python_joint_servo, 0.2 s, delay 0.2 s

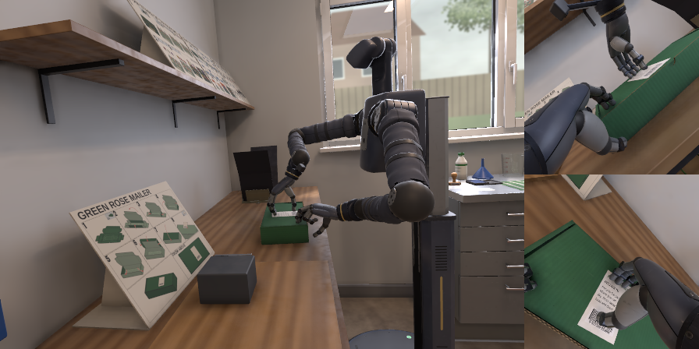R joints 83 23 -106 117 44 -77 94, 442 -7 86, -11 -2 -99, 98 17 -11, 62, tips 15 9 124, 20 87 125, 3 85 125, -12 85 122, -27 87 109. L joints 12 57 -83 132 -65 -61 98, 351 115 51, 62 -21 -76, -72 24 -65, 61, tips 15 -9 124, 24 -84 125, 6 -85 126, -10 -41 66, -22 -39 59. Torso joints 771. Base. Camera 340 1214 393, 15 -98 -13, -99 -14 -8
right.servo_j([1.448, 0.402, -1.848, 2.038, 0.766, -1.339, 1.638])
right.gripper.move(0.062)
right.move_thumb(0.015, 0.009, 0.124)
right.move_index(0.020, 0.087, 0.125)
right.move_middle(0.003, 0.085, 0.125)
right.move_ring(-0.012, 0.085, 0.122)
right.move_little(-0.027, 0.087, 0.109)
left.servo_j([0.210, 0.989, -1.454, 2.305, -1.134, -1.073, 1.715])
left.gripper.move(0.061)
left.move_thumb(0.015, -0.009, 0.124)
left.move_index(0.024, -0.084, 0.125)
left.move_middle(0.006, -0.085, 0.126)
left.move_ring(-0.010, -0.041, 0.066)
left.move_little(-0.022, -0.039, 0.059)
torso.move(0.771)
base.move(0.000, 0.000, 0.000)

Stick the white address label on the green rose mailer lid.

right.servo_j([1.410, 0.387, -1.865, 2.172, 0.715, -1.443, 1.750])
right.gripper.move(0.063)
right.move_index(0.022, 0.088, 0.125)
right.move_middle(0.004, 0.087, 0.126)
left.servo_j([0.212, 0.989, -1.454, 2.301, -1.123, -1.068, 1.712])
left.gripper.move(0.058)
left.move_index(0.024, -0.084, 0.126)
left.move_middle(0.007, -0.080, 0.125)
left.move_ring(-0.010, -0.041, 0.065)
left.move_little(-0.021, -0.040, 0.059)
